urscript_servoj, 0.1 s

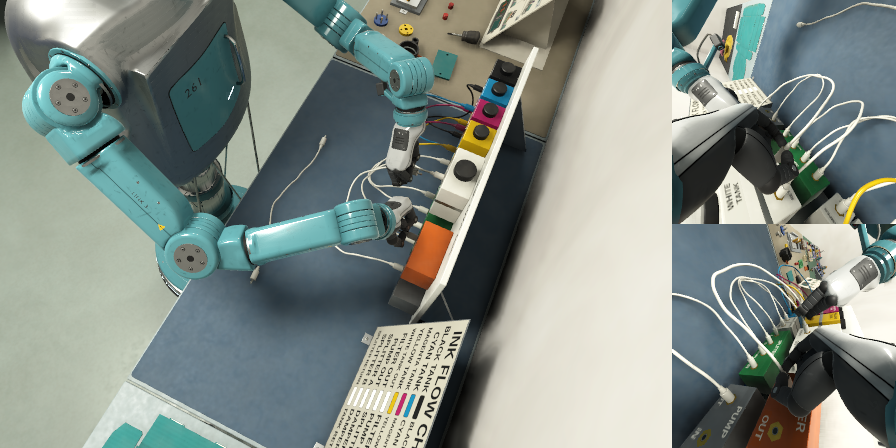R joints 52 15 -39 75 57 -64 -68, 605 -59 146, 51 0 -86, 0 100 0, 0, tips 18 38 105, 19 54 108, 6 45 63. L joints 52 14 -39 86 48 -82 -59, 558 77 157, 42 19 -89, 1 98 21, 2, tips 18 -35 106, 19 -57 107, 6 -46 62. Torso joints 392. Base. Camera 605 -532 1088, -14 41 -90, 90 42 6
servoj([0.9114, 0.2538, -0.6847, 1.3165, 0.9877, -1.1121, -1.1914]) # right
rq_move(255) # right
set_thumb([0.018, 0.038, 0.105]) # right
set_index([0.019, 0.054, 0.108]) # right
set_middle([0.006, 0.045, 0.063]) # right
servoj([0.9070, 0.2481, -0.6813, 1.4970, 0.8353, -1.4376, -1.0359]) # left
rq_move(251) # left
set_thumb([0.018, -0.035, 0.106]) # left
set_index([0.019, -0.057, 0.107]) # left
set_middle([0.006, -0.046, 0.062]) # left
set_torso([0.392])
set_base([0.000, 0.000, 0.0000])

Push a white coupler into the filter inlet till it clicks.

servoj([0.9037, 0.2596, -0.6845, 1.3351, 0.9812, -1.1145, -1.1795]) # right
set_thumb([0.020, 0.054, 0.096]) # right
set_index([0.022, 0.037, 0.097]) # right
servoj([0.9065, 0.2485, -0.6814, 1.4995, 0.8349, -1.4385, -1.0344]) # left
rq_move(255) # left
set_thumb([0.019, -0.042, 0.103]) # left
set_index([0.021, -0.048, 0.101]) # left
set_middle([0.006, -0.045, 0.061]) # left
set_base([0.000, 0.000, 0.0002])
